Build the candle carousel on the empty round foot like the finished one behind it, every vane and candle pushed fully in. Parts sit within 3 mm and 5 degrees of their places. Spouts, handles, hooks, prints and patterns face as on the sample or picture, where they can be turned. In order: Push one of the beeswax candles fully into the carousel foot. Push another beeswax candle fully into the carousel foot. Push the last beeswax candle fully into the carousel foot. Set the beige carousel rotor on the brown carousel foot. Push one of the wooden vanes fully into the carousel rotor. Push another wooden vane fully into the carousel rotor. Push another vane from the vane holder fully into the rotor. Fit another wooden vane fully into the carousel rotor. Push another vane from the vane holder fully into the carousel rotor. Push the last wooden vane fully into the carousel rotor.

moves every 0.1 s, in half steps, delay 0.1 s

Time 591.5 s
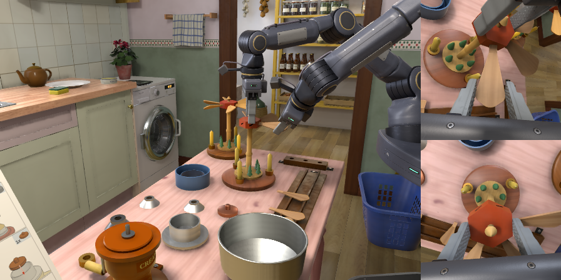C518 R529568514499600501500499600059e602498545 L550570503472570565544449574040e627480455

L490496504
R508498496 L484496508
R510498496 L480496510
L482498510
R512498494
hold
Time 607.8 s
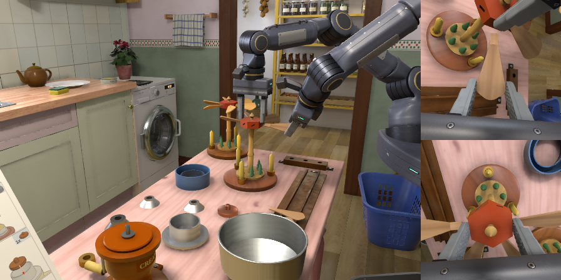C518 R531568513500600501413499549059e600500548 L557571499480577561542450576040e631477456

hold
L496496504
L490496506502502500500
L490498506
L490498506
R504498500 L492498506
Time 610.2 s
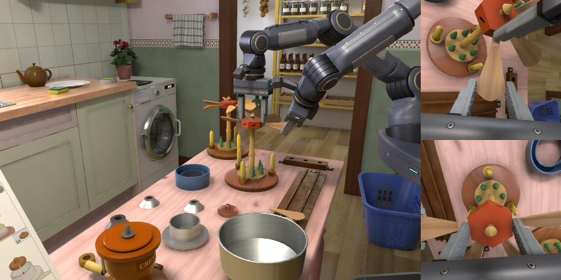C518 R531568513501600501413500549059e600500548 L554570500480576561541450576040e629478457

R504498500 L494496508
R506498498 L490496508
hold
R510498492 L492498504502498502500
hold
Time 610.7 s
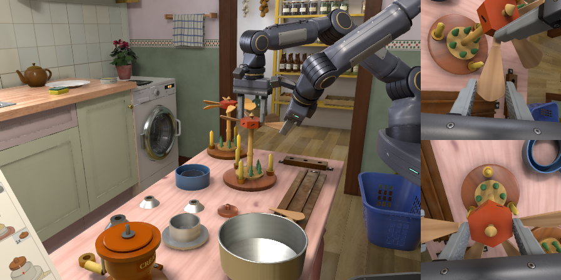C518 R530568514499600502413498550059e601499548 L554570501480578560538450578040e629479459

L496496504
hold
R512500492 L494496506
R514500490 L492496506
L490496506
R516500488
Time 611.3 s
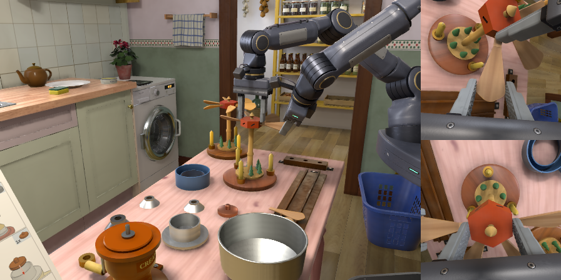C518 R531568514499600502413498550059e601499549 L553570502480578560537450578040e629479459

L492496506
R514500488
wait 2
L492494508
L490494512
L488492514
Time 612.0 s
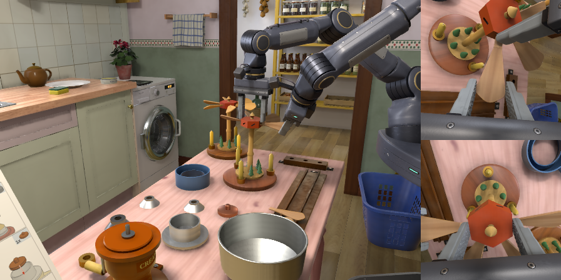C518 R531568514498600502413498550059e601499549 L553570502480578560537450578040e629479459

R514500488 L488492512
L490492510
hold
hold
R510500494 L498498504500498502500
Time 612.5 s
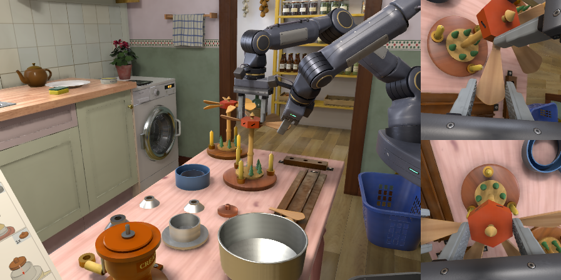C518 R531568514498600502413498550059e601499549 L552570503480578560537450578040e628479460

R504500500 L500500502498498500500
L502500500496502494500
L502502498492508488500
L502502500490512480500
L502502502487516474500
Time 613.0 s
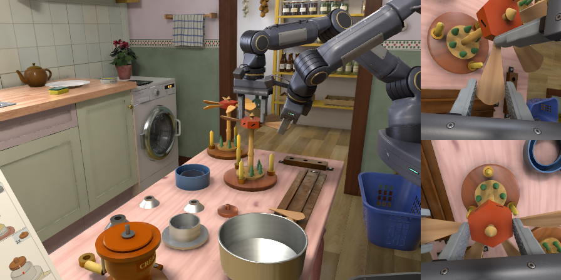C518 R531568514499600501413499550059e601499549 L552570503490582556536451579040e626482464

L502502502487518472500
L502502500487516474500
L504500500489514478500e463544527
L504500500492512480500
hold
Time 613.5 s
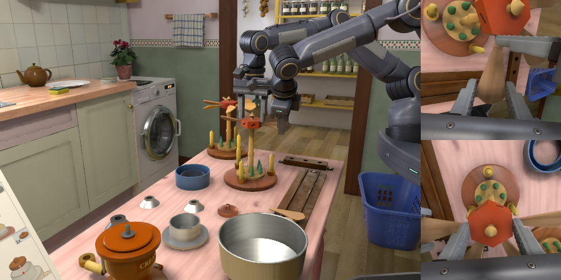C518 R531568514500600501413499550059e601499549 L553571503514587547536451579040e619490470

L502500500498502496500
L502498500500500500500
hold
L502498500500500500508
hold
hold
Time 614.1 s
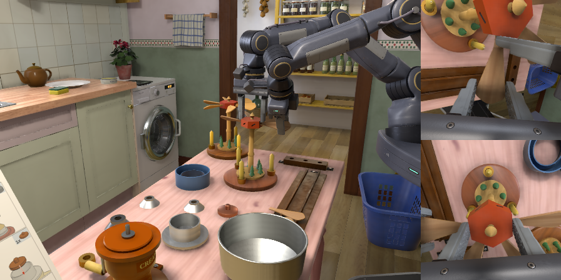C518 R531568514500600501413499549059e601499549 L553571503519587545536451579040e616493471

hold
L502498500502500502508
L506498498502502502500
L510498496502506504500
L516500494502508504500
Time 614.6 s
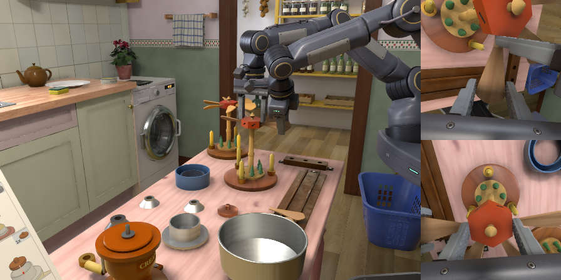C518 R531568514500600501413499549059e601499549 L553571503518587546538451578041e617492471

L520500490502508502508
L522500489500508502500
R498498504 L518498490500506502508
L516498492
L512500494
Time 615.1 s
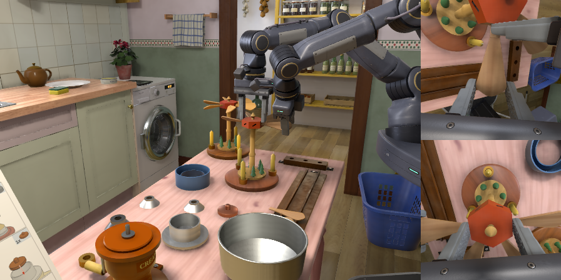C518 R531568514501600501413500549059e601499549 L557571501518587546543451576042e619490470

L510500496
L510500494
L510498494
L508498496
L506500498500500500497
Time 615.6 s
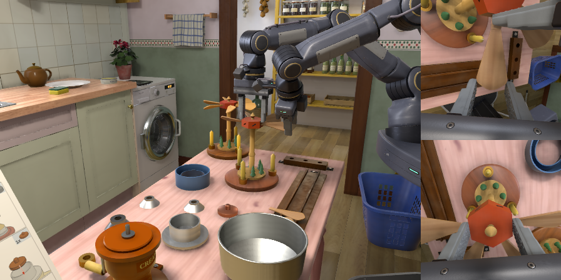C518 R531568514501600501413500549059e601500549 L558571500518587546543451576040e620489469

hold
L502498500
hold
L502498500500500500497
hold
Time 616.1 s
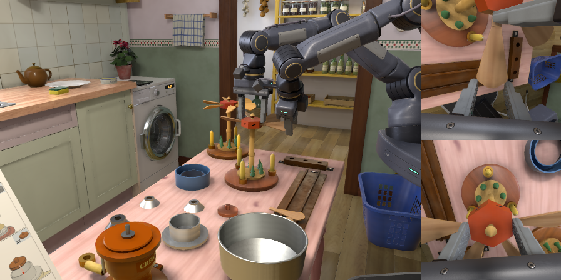C518 R531568514500600501413500549059e601500549 L559571500518587546543451576034e620488469

L502500500500500500497
hold
L502498500500500500497
hold
L500498500500500500497
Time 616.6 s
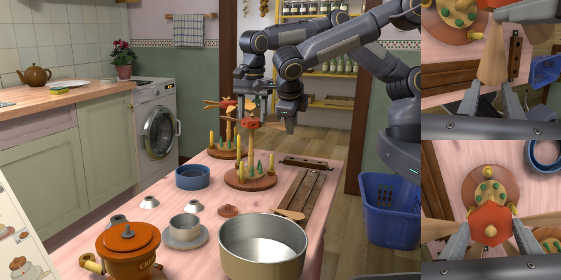C518 R531568514500600501413500549059e601499549 L559571500519587546543450576029e620488469

hold
L500498500500500502500
hold
hold
R502498500 L502498500500500500500
hold
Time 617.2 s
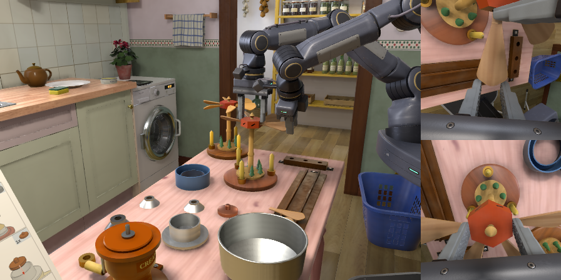C518 R531568514500600501413499550059e601499549 L559571500519587546543451576026e620488469

hold
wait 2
R504498498 L500500502
R506498498
R508498496 L498498504
R510498496 L494498506
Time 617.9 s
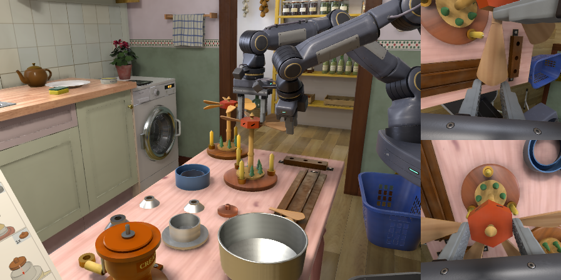C518 R531568514500600501413499549059e601500549 L559571500519587546543451576026e620489469

R512498494 L490498508500500502497
L488496510
L486496510
R514500490 L488496508
L490496506
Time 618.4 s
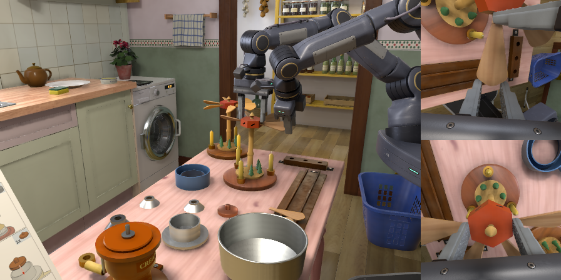C518 R531568515499600502413498550059e601499549 L558571501521587545543451576025e618490470

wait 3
L494496506502498504500
hold
hold
L490496506
L488496508
R516500490 L486496510
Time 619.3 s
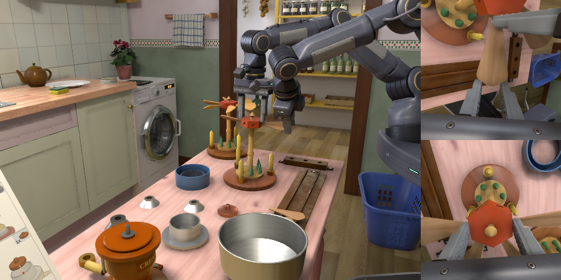C518 R531568515498600502413498550059e601499549 L557571501521587545543451576025e618491470

L488496510
R516500488
R514500488
R508500492 L492496502
R502500496 L496496498
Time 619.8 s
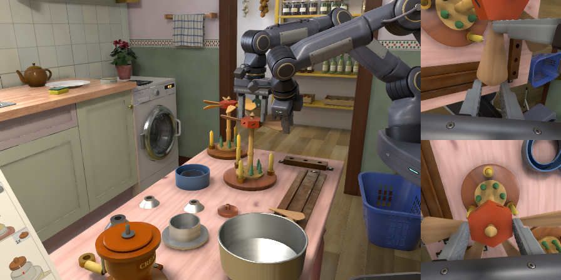C518 R531568515498600502413498550059e602498549 L556571502521587545543451576025e617491471

L498496496
hold
hold
hold
R510498494 L496498504
R516498492 L494496508
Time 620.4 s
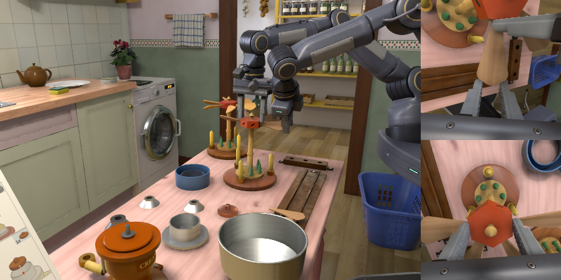C518 R530568515499600502413498550059e601499549 L556571501519587546543451576023e618491470

R520498490 L492496510
R520498486 L490496510
R520500484
R518500486
R510500490 L492494502
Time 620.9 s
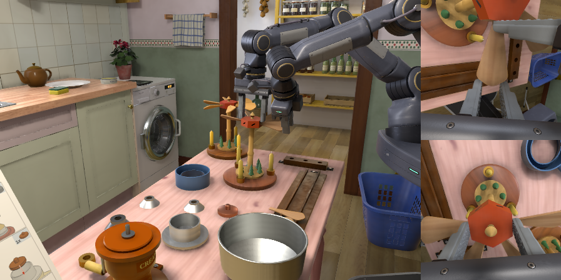C518 R531568515498600502413497550059e602498549 L556571502521587545543451576024e617492471

R502500494 L496494498
R500500496 L498496496
hold
hold
hold
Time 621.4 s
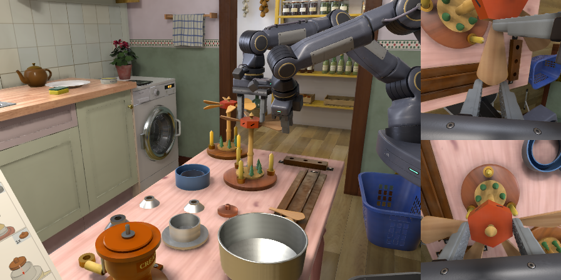C518 R530568515500600502413499550059e601500549 L556571501519587546543451576023e618491470

L508496496
L518492488
L539484469
R504498498498498500500 L553482451500500502500
R504498498498480500500 L527510443498498512500
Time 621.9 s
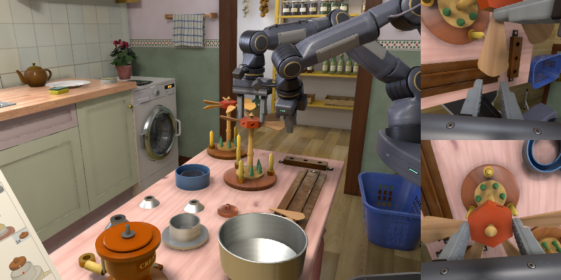C518 R530568515500600502413499549059e601499549 L560569498519587546543451576023e621487469

R502498498500458498500 L487544442495498524500
R500498500500434498500 L461566443493498532500
R502498500500418498500 L455568443493496534500
R504498500500408500500 L457568441493496536500e481510472
R504498500500410500500 L457566441493496536500
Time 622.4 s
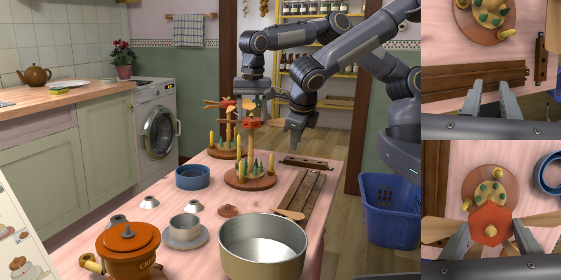C518 R530568515500600501400500507059e600501550 L557580483499590543550464578023e623484464

R502498502500424498500 L457566439493496536500
R502498502500442498500 L457566441493496536500
R504498500500468500500 L457564441493496536500
R504498500500488500500 L457562443493496536500
L465552453495498530500
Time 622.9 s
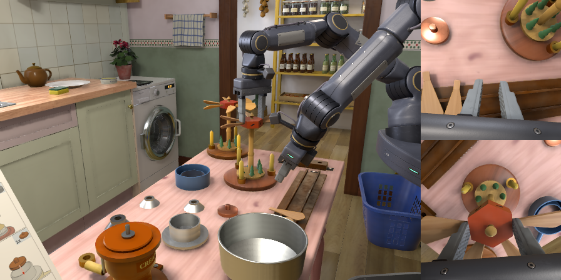C518 R530568515499600501413500450059e599501553 L545598468469588536556486582023e617489453

L473542461495498524500
L483522476496498514500
L492510488498500508500e495516464
L498502498500500504500
hold
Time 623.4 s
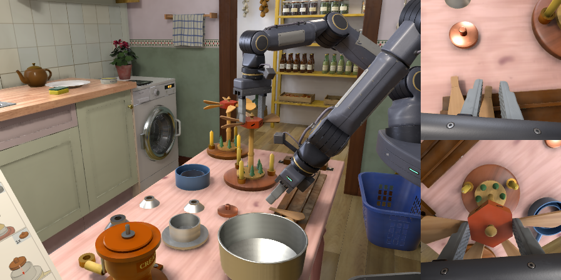C518 R530568514499600501414500449059e599502552 L538608459453582532556499583023e612496437

hold
hold
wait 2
L500508500
L500518500
L502526498
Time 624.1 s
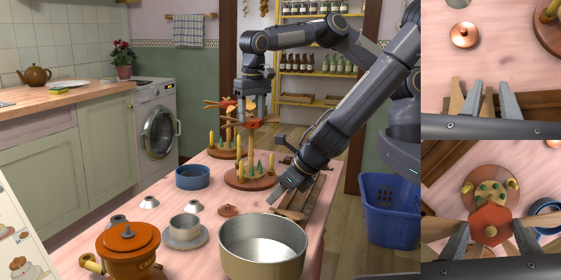C518 R530568514499600501414500449059e599502552 L538609459453582532556500583023e611498435

L502528498
L502522500
L502512500500502502500
hold
L504500500500500500500
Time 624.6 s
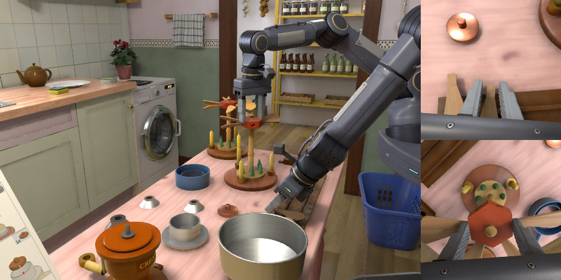C518 R530568514500600501414500449059e599502552 L538614459452582533557500582023e610501432

L502498502
hold
hold
hold
L502498502500500500477
hold
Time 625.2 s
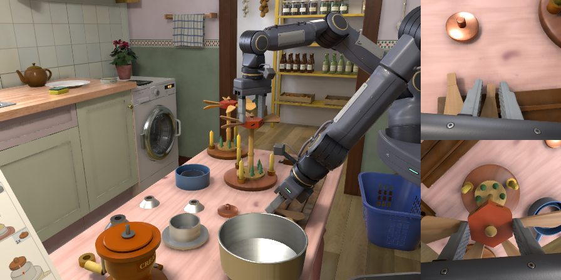C518 R530568514500600501414500449059e599502552 L538615459453582533557500582023e609502432

hold
hold
hold
hold
hold
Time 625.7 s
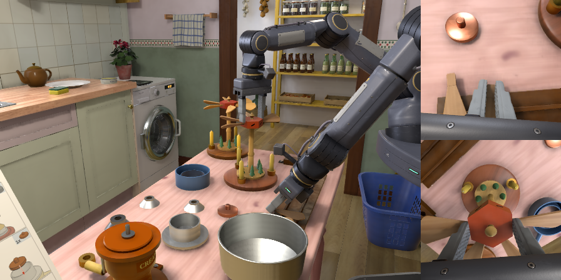C518 R530568514500600501414500449059e599502552 L538615459453582533557500582011e609502432

hold
L502498502500498500500
L500496508500496500500
L496494518500490500500
L493496528498486500500
L493498528498486500500
L496502520500490500500
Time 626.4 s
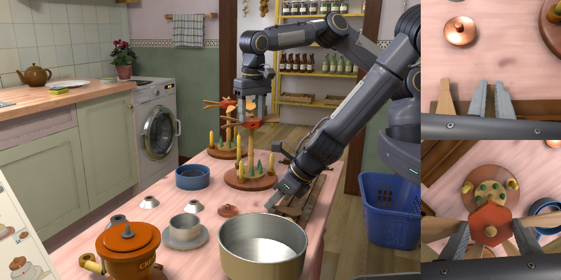C518 R530568514500600501414500449059e599502552 L536614463451582529550500587011e609501435

L498502510
L500500502500498502500
hold
hold
hold
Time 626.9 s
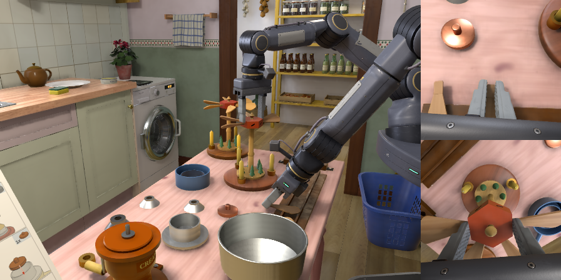C518 R530568514500600501414500449059e599502552 L536615465449582527547500588011e608502435

L504500500500500500537
hold
hold
hold
hold
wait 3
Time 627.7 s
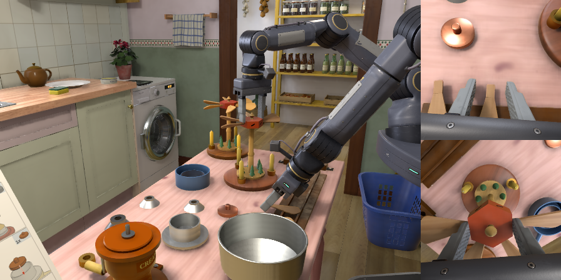C518 R530568514500600501414500449059e599502552 L536615465449582527547500588048e608502435

L502494502
L502486502
L520478492
L551476473
L571478460
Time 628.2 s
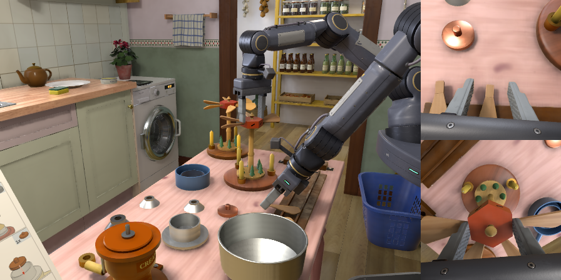C518 R530568515500600501414500449059e599502552 L537612465449582527547500588048e610499436

L569478462
L551484475
L532492487
L514498496
L506500500
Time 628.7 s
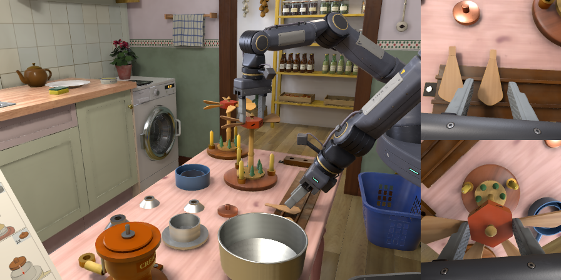C518 R531568514499600501414500449059e599502552 L551608457449582527547501588048e621497415

hold
hold
hold
L502510502
L502520502
L504528500
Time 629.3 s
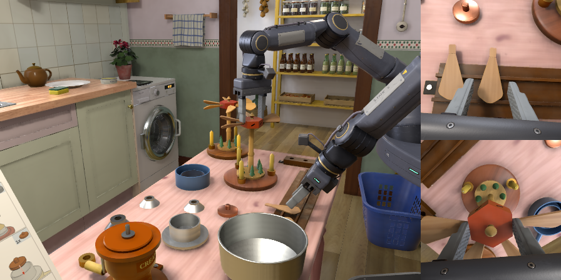C518 R531568514500600501414500449059e599502552 L551608457449582527547500588048e621498413

L502526502
L502520502
L502512502
hold
hold
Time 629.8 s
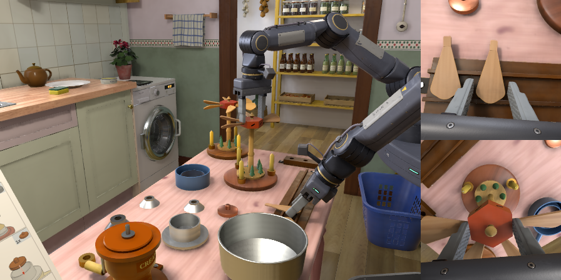C518 R530568514500600501414500449059e599502552 L551615457449582527547500588048e619506407

L502500500
Le494496510
hold
hold
hold
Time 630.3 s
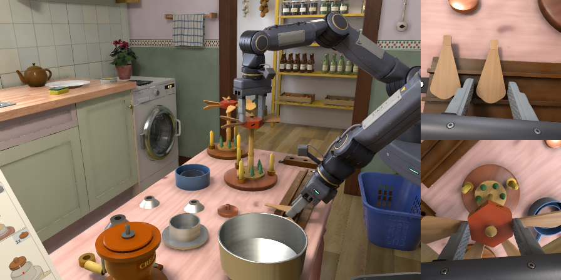C518 R530568514500600501414500449059e599502552 L551615456449582527547500588048e618506408

hold
hold
L502498502
hold
L502498502
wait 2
L502498502500500500460
L502498502500500500460
L502498500500500500460
hold
L502498500500500500490
